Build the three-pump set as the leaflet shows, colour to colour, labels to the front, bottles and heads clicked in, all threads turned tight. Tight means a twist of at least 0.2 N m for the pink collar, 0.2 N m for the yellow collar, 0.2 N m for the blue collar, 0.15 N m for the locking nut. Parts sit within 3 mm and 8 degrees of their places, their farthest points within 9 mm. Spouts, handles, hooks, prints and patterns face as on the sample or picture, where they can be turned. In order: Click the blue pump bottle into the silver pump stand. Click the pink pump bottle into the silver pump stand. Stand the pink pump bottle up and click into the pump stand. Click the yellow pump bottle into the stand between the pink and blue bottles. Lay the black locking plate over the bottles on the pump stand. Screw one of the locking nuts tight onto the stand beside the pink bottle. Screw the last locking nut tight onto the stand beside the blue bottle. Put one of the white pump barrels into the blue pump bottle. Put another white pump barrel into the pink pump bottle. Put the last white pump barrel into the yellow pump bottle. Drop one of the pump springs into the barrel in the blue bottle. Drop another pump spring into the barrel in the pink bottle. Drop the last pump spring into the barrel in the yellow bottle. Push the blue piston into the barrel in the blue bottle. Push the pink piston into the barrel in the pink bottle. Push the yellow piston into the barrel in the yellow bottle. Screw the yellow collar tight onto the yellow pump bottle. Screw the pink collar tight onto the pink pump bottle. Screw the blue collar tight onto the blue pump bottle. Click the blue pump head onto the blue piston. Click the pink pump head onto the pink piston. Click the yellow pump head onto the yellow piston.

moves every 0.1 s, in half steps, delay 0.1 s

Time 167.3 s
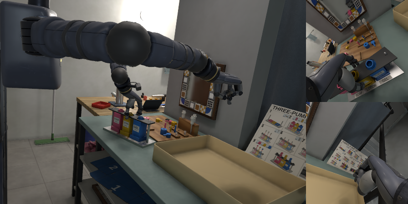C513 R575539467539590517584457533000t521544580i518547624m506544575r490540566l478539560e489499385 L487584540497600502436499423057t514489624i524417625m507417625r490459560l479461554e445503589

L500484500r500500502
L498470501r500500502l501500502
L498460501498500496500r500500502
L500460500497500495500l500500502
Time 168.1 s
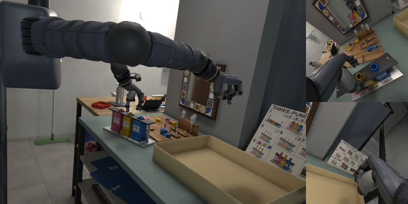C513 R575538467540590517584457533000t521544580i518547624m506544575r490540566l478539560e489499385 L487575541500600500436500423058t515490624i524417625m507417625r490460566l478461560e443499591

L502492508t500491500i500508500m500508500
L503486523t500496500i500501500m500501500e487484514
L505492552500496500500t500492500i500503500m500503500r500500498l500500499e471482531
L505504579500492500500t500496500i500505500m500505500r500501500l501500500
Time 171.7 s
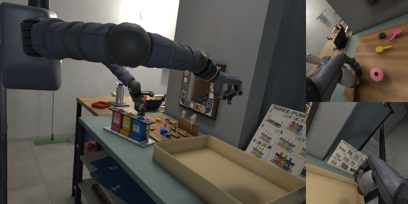C513 R575539467539590517584457533000t521544580i518547624m506544575r490540566l478539560e489500385 L494606615500600500464500407021t515471625i524435626m506434626r490460566l479461560e421512609

Lt500492498i499506499m500504499r500500497l501500497
L500492500
L500478500502498499500t501492498m500504499r500500497
L496458488502496499500t501492498r500500497l501500497
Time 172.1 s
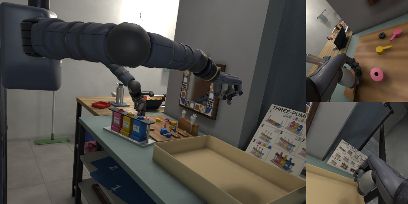C513 R575539467539590517584457533000t521544580i518547624m506544575r490540566l478539560e489500385 L494605615500600500464500407018t515470624i524437625m507436625r490460564l479461557e420512609

L489442465500492500500i499505499r500500497e492466506
L483436441500488500500t501492498r500500497l500500498e499464503
L476440420500484500500t501491497m499504498r500500497l500500498e510468497
L472446408498480501500t501490497i499506498m499505498l500499498e519478493
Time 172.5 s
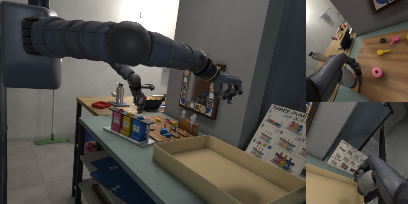C513 R575538467540590517584457533000t521544580i518547624m506544575r490540566l478539560e489499385 L492594608500600500469501405018t515470624i523437626m507436625r490460560l479461554e419506610

L471448407498480501500t501490497r500499498l500499498e522480486
L471450405501480502500e529482482
L470452403501480502500l500499499e537486476
L472450404498482501500r499499499e538484473
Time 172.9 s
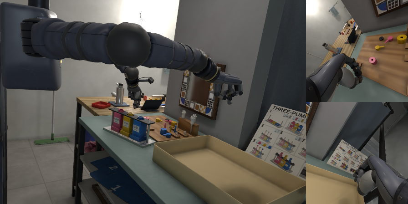C513 R575539467539590517584457533000t521544580i518547624m506544575r490540566l478539560e489500385 L486583588501600501484501401017t515469624i523437625m506437625r491459558l479460552e424501608

L473452406498482501500e541486470
L476460420499486503500e537488472
L482470440499492503500t500490497r500499499l500499499e530490475
L488482464
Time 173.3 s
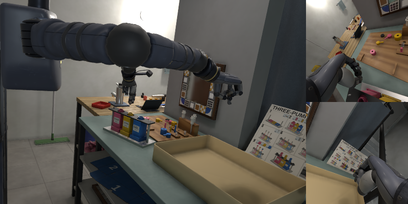C513 R575538467540590517584457533000t521544580i518547624m506544575r490540566l478539560e489500385 L481573571501600500495500400017t515469624i523437625m506437625r490459557l478459552e432498602

L494492485
hold
hold
hold
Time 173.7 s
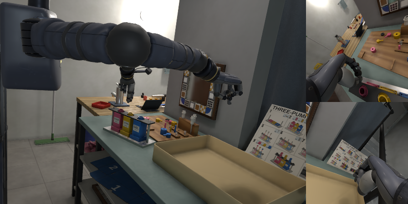C513 R575539467539590517584457533000t521544580i518547624m506544575r490540566l478539560e489500385 L478570564500600500497500400017t515469624i523438625m506437625r490458556l478458551e434497600

B500500505
B500500519
R499498503 B500500538
R499498507 L497502504 B500500551
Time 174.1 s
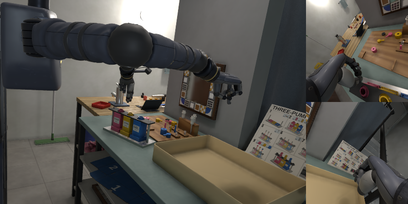C513 R576539470539590518583457535000t521544580i518547624m506544575r490540566l478539560e491500387 L477570566500600500500500400017t515469624i523438625m506437625r490458556l478458551e431497601

R498498510 L497502506 B500500552
B500500542
B500500524
R500500491
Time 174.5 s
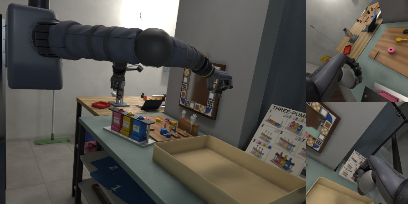C513 R574538500536590523577457547000t521544580i518547624m506544575r490540566l478539560e503500404 L463570579500600500514500401017t515469624i523438625m506437625r490458556l478458551e413498607

R503502489 L505498493
hold
R500500500 L500500500
hold
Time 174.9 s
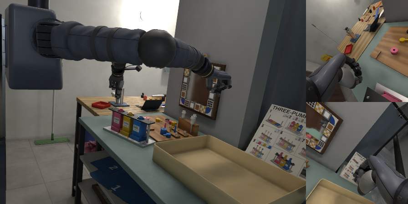C513 R575539501536590524577457548000t521544580i518547624m506544575r490540566l478539560e504500405 L462570579500600500515500401017t515469624i523438625m506437625r490458556l478458551e412498607

hold
hold
hold
L500500500
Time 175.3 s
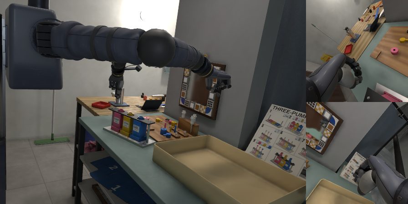C513 R574538501536590523577457548000t521544580i518547624m506544575r490540566l478539560e504500405 L462570579500600500515500401017t515469624i523438625m506437625r490458556l478458551e412498607

hold
L499500494
L498500479500498500500e517496489
L497500461500494500500e530482480
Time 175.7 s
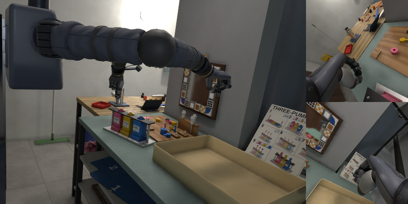C513 R574538501536590523577457548000t521544580i518547624m506544575r490540566l478539560e504500405 L462570579500600500515500401017t515469624i523438625m506437625r490458556l478458551e412498607

L495498444500490500500e545468465
L494502437500488500500e548470462
L494508442500488500500t500490498i499507498r500499500e544488463
L496512457500490500500e537496467
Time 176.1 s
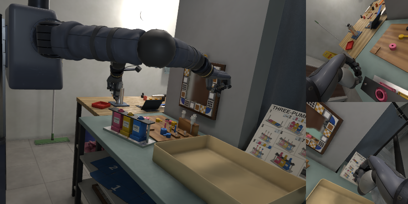C513 R574539501536590523577457548000t521544580i518547624m506544575r490540566l478539560e504500405 L461570568500600500522500402017t515469624i523438625m506437625r490458556l478458551e421493600

L496518479e521492480
L499516494e509492491
hold
hold
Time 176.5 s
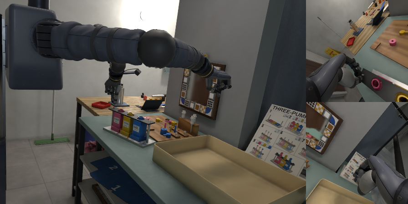C513 R574539501536590523577457548000t521544580i518547624m506544575r490540566l478539560e504500405 L460574562500600500526500403017t514470624i523438625m506437625r490457556l478458551e426491595

hold
L501510502
L503520501
L502522499
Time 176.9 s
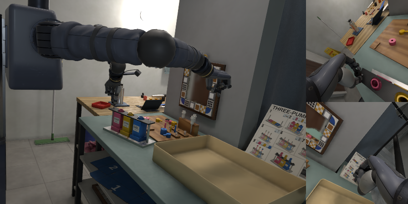C513 R574538501536590524577457548000t521544580i518547624m506544575r490540566l478539560e504500405 L461575562500600500526500403017t514470624i523439625m506437625r490457556l478458551e426492595

L500518500
L500514500
L499510498
L499506498
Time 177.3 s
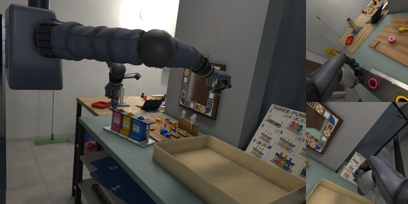C513 R574538501536590523577457548000t521544580i518547624m506544575r490540566l478539560e504500405 L461579562500600500526500403017t514470624i523439625m506436625r490457556l478458551e427495595

hold
L502502499
hold
L500502500500506500500
L500502500500540500500
L500502500498578501500e479472516
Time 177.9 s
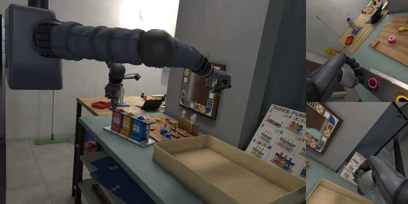C513 R574538501536590523577457548000t521544580i518547624m506544575r490540566l478539560e504500405 L461579562500600500524500403017t513469624i523439625m506436625r490457556l478458551e427495595

L500500500498596501500t503490497
L500500500500598500500e449492540
L501500502499598498500
L501500502499598498500e418502554
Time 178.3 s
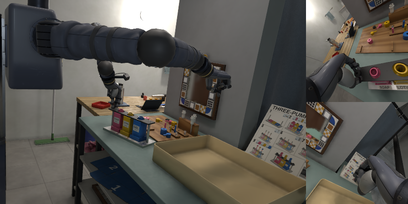C513 R574538501536590524577457548000t521544580i518547624m506544575r490540566l478539560e504500405 L461579562499600500470500405017t514470624i523439625m505437625r490457556l478458551e420491600

L500500500500598500500t501489497i499505498m501503499e399518562
L500500500500598500500e385530560
L498500501499598498500e385530547
L499498503499598498500
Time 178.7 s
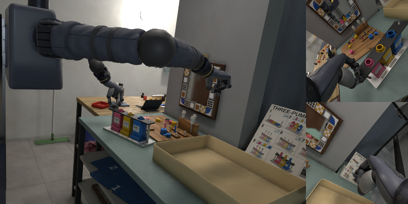C513 R574538501536590524577457548000t521544580i518547624m506544575r490540566l478539560e504500405 L460579562499600500409499458017t515471624i523440625m506438624r490457556l478458551e400494612

L500500500500598500500
L500500500498590501500
L503498501497556499500
L504498503499520498500
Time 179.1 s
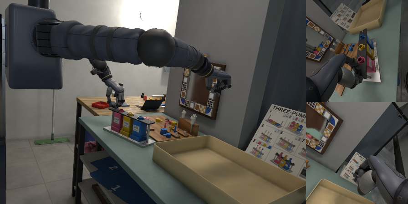C513 R574538501536590523577457548000t521544580i518547624m506544575r490540566l478539560e504500405 L460579562499600500404499528017t515470624i523439625m506437625r490457556l478458551e388487615

hold
hold
L503498501500496500500t499491498i500504499m500502500
L502498499500488500500t500497500i500501500m500501500
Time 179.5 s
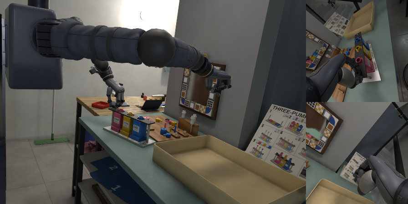C513 R574538501536590523577457548000t521544580i518547624m506544575r490540566l478539560e504500405 L460579562500600500407500536017t516470624i523439625m506438625r490457556l478458551e388485615

L502500499501456502500t500501500i500499500m500499500
L500500500501422502500t500502500i499498500m500498500
L501500502500402500500t501503500i500496500m500496500
L501500502501398497500t501504500i500496500m500496500
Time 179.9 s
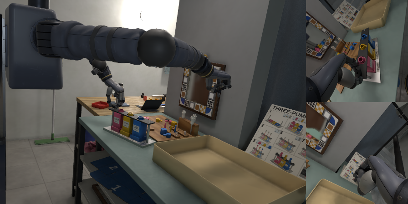C513 R574538501536590523577457548000t521544580i518547624m506544575r490540566l478539560e504500405 L460579562499600500400499506021t515472625i524437625m506436625r490457556l478458551e386494617

L500500500502398499500t500503500i500497500e583540477
L502500499501396502500i500497500m500498500r500502504l500501501
L502500499501396502500t499500500i500497500r500501504l501502505e599524457
L499500498503398501500m500499500r500503504l500501504e592524452
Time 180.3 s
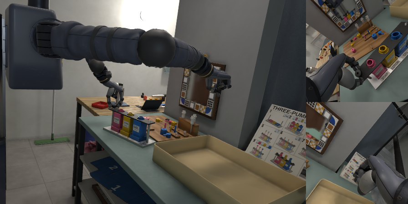C513 R574539501536590523577457548000t521544580i518547624m506544575r490540566l478539560e504500405 L460579563500600499424499435028t516476625i523433625m506432625r490458557l478458551e401505612

L497500499503398501500m500499500r500501505l500501503e581518451
L497502499501398502500r500501505l501502503e577486448
L499500498499398503500r500499503l501502503e572454449
Re500496500 L500498500501402502500r500500502e556448452
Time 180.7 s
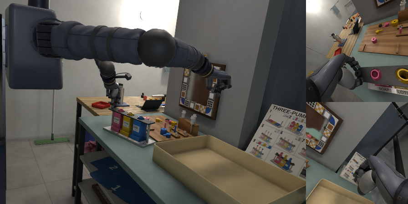C513 R574539501536590523577457548000t521544580i518547624m506544575r490540566l478539560e504500405 L460579563501600499491500400030t515476625i524431625m507431625r490460564l478461556e419507602

L500498500501436502500l500500501
L500500500501474502500r500500501l500499501e512488489
Re500502500
Ll500499501
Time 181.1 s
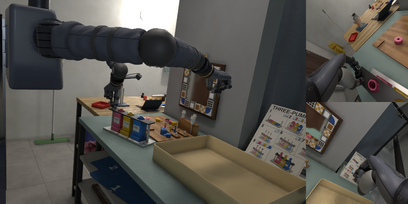C513 R575539501536590524577457548000t521544580i518547624m506544575r490540566l478539560e504499405 L460579562500600500538500407030t515476625i524431625m507431625r490460565l479462558e426500596

hold
hold
hold
L500498500500502500500t500494500i500504500m500505500
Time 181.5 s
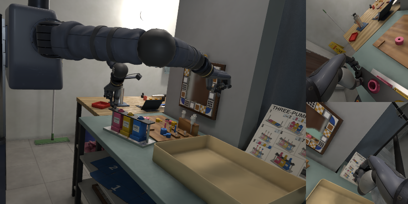C513 R574538501536590524577457548000t521544580i518547624m506544575r490540566l478539560e504500405 L460579562500600500538500408030t515476625i524431625m507431625r490460566l479461559e426500596

L500498500500506500500
L500498500500506500500t500495500m500505500
L500500500500512500500i500504500m500503500
L500500500499546498500t500496498i500501500m500501499
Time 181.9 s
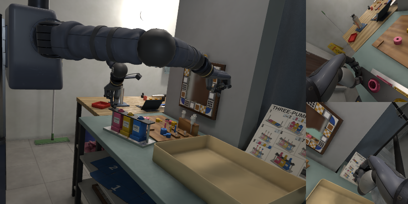C513 R574538501536590523577457548000t521544580i518547624m506544575r490540566l478539560e504500405 L460579562500600500535500406021t515471625i524435625m507435625r490460566l479461559e426500596

L498500501497580499500t500491497i500502499m500503498r500500497l500500498e476470519
L498500501500598500500t500493498l501500497
L498500501500602500500t500492498r500500497e458458528
L500500500500602500500t500491498i499502500m500503499r500500497l501499498
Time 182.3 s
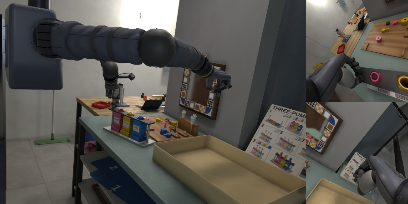C513 R574539501536590524577457548000t521544580i518547624m506544575r490540566l478539560e504500405 L460579562500600499495499400019t516470624i524436625m506436625r490460564l478461558e422495599

L500498500500600500500t500489497m500504499r500500497l500500498e426482548
L500500500499600498500t500488496i499503499m500505498r500500497l500500498e402512558
L501500502497602499500t499492498i500502499m500504499r500500497l500500498e380534560
L501498502500602500500t499491498l500499498
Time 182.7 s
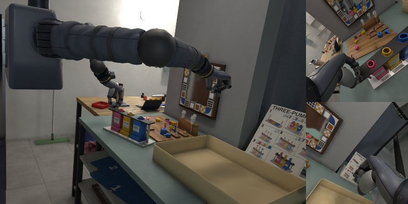C513 R574539501536590524577457548000t521544580i518547624m506544575r490540566l478539560e504500405 L460579562499600500421499439018t516469624i523436625m507436625r490460560l479460555e407492609

L501500502499602498500t500489497i500503499m499505498r500499498l500499498
L502500499499600498500t500488496i500504499m499506498l500499498e451456505
L502500499499594498500r499499498
L503498501499560498500t499488496i499504499r499499499l500499499
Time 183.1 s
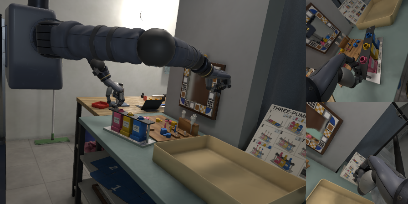C513 R574538501536590524577457548000t521544580i518547624m506544575r490540566l478539560e504500405 L460579562499600500400499510017t516469624i523436624m506436624r491459558l479459552e389489615

Li499504499
Lr500498499
L503498501500500500500
hold
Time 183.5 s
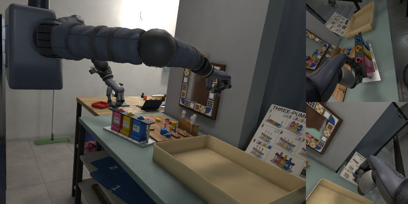C513 R574539501536590523577457548000t521544580i518547624m506544575r490540566l478539560e504500405 L460579562500600500407500536017t516469624i523437624m506437625r490458556l478458551e389482614

hold
L502500499500498500500t499490497i500503499m500504498
L502500499500490500500t500496499i500501500m500502500e492518506
L502500499499462503500t500501500i500499500m500499500e480552517
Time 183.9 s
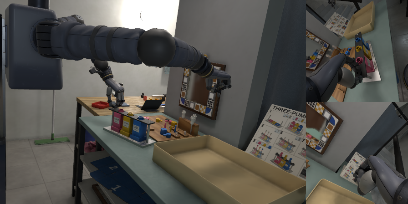C513 R574538501536590524577457548000t521544580i518547624m506544575r490540566l478539560e504500405 L460579562500600500407500536017t516469624i523437624m506437625r490457556l478458551e389482614

L502500499499434503500t500502500i500497500m500498500
L501500502500416500500t501502500i500496500m500496500
L500500500502404499500t501502500e550552492
L501500497502398499500i500499500
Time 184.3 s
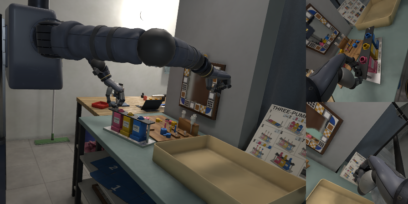C513 R574538501536590523577457548000t521544580i518547624m506544575r490540566l478539560e504500405 L460579563499600499400499494023t515472624i524434624m506434625r490457556l478458551e388495616

L503498496502396499500t500502500i500499500m500498500r500501502l500501501e596534468
L501500497501396502500t499502500i500499501r500500504l500501503e600528459
L500502500501396502500t499502500i500498501r500501503l500501503e597522452
L500502500503396501500m501499500r500502506l501502506
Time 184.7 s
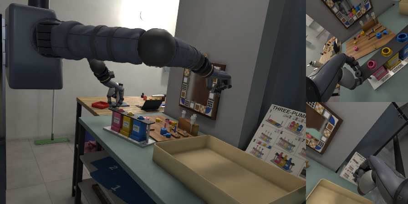C513 R575538501536590523577457548000t521544580i518547624m506544575r490540566l478539560e504500405 L460579562500600499432499427027t516474624i524432625m506431625r490458558l478459552e405502610

L499500498503396501500r500502505e569528455
L498500496501398502500r500500503l500500503e567488451
Re499498498 L499500498501398502500r500500502l500500502e562450450
L500498500501420502500r500500502e543452462
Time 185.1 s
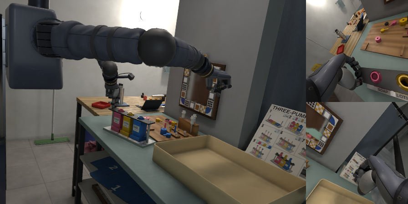C513 R574538501536590523577457548000t521544580i518547624m506544575r490540566l478539560e504499405 L460579562500600499502499400029t515475624i524431625m506431625r490459564l478461558e421505601

L500498500501460502500
hold
hold
L498500501
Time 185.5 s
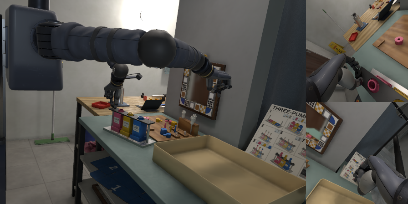C513 R575539501536590524577457548000t521544580i518547624m506544575r490540566l478539560e504500405 L460579562500600500538500408029t515475624i524431625m507431625r490459566l478461559e426500596

L500500500500502500500t500496500i500505500m500504500
L499500498500504500500
L498500501500506500500i500505500m500504500
L498500501500506500500t500497500m500504500
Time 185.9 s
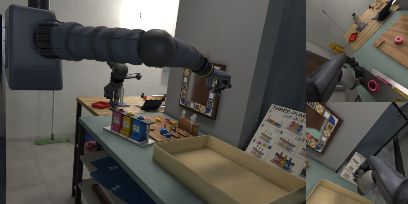C513 R574538501536590523577457548000t521544580i518547624m506544575r490540566l478539560e504500405 L460579562500600500537500407025t515474624i524434625m507433625r490459566l478461559e426500596

L498500501500526500500t500499500m500501500e498484501
L500500500499564498500t500494499i500503499m500502499r500500499l501500499
L500500500499592498500t500489497i499506498m500503498r500500497l501500497
L498500501500602500500m500504498e465464523
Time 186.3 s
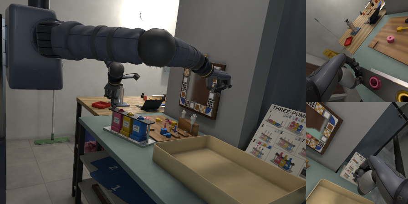C513 R575538501536590524577457548000t521544580i518547624m506544575r490540566l478539560e504500405 L460579562500600500513500401020t516471624i524437625m506436625r490459565l479461559e425496597

L498500501500602500500t500489497m499505498r500500497l501500497
L498500501500600500500r500500497l501499498
L498500501500600500500t500488496i499507498m500505498l501499498e411502558
L498500501497602499500t500488497m500505499r500500497l500500498e383534566
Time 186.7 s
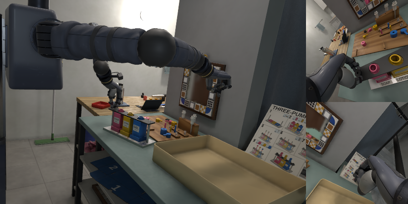C513 R574539501536590524577457548000t521544580i518547624m506544575r490540566l478539560e504500405 L460579562499600500441500419018t516470624i523438625m506437624r490459561l479461555e415490604

L498500501497602499500e373542560
L499500503499602498500r500499497l500500498
L499500503499602498500
L500502500498602501500
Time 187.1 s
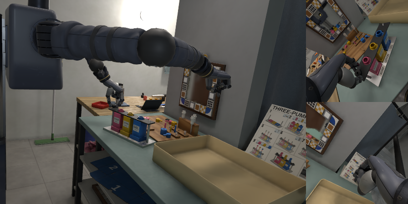C513 R574538501536590523577457548000t521544580i518547624m506544575r490540566l478539560e504500405 L460579562499600500402499482017t516469624i524437625m506437625r490459558l479461553e392494615

L501500502497578499500t499489497m500506498r499499498l500499499
L502498504497536499500
L501500502
Lm500505498r500499499l500499499
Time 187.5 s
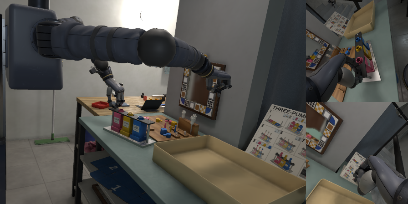C513 R575539501536590524577457548000t521544580i518547624m506544575r490540566l478539560e504500405 L460579562500600500407500536017t516470624i524438625m506437625r490458556l479459552e388484614

hold
L501500502t500495498i500503499m500502499
L501500502500496500500t500501500i500501500m500501500r500501500l500501501
L500500500500476500500t500501500i500498500m500499500
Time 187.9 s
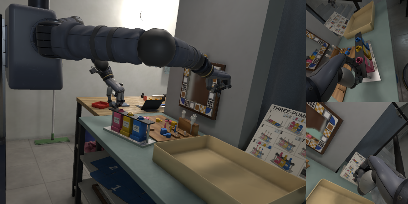C513 R574538501536590524577457548000t521544580i518547624m506544575r490540566l478539560e504500405 L460579562499600500407500536018t516470624i524438625m506437625r490457556l478458551e389484614

L499502498500440500500t500502500i500497500m500497500
L498500501502414499500t500503500i500496500m500496500
L499498503502402499500t500503500i500496500m500496500
L502498499502398499500e574548482
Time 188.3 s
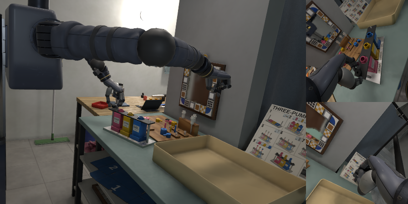C513 R574538501536590523577457548000t521544580i518547624m506544575r490540566l478539560e504500405 L460579562499600500400499498023t516473624i524435625m506434625r490458556l478459552e387496617

L503500496500398500500i500498500r500500501l501500501e592536470
L503500496500398500500t500501500m500499500r500501504l501500503
L500502500503398501500i500499500r500499505l501501503e598526453
L497502499503398501500t500501500i500499500r500501506l501501506e589522451
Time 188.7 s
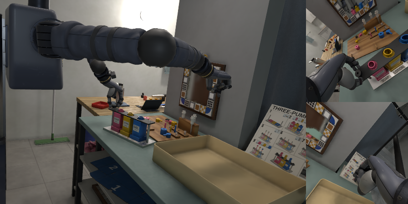C513 R575539501536590523577457548000t521544580i518547624m506544575r490540566l478539560e504500405 L460579562500600499436499423029t515475624i524432625m506431625r490459559l478460553e403505612

L499500498501398502500r500500504l500501504e576518451
L500500496499398503500l500500504e570490452
L501500497501398502500r500500502l500500502e569452450
L502498499501412502500e553442454
